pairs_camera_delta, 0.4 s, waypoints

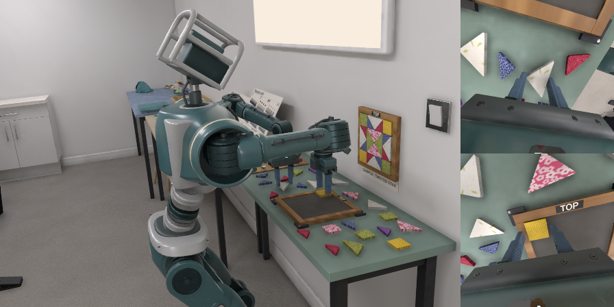R 338 121 1527, 8 95 29, 27 26 -93, 53. L 209 110 1632, 7 95 29, -96 15 -24, 41. Base. Camera 628, -8 -95 -29

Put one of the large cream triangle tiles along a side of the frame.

R: position x=+32 y=-25 z=-31 rotation rx=+1.5 ry=-1.9 rz=-3.7 grip=+40 | L: position x=+1 y=-24 z=-55 grip=-10 | base forward=+0 left=+0 turn_left=+0.0
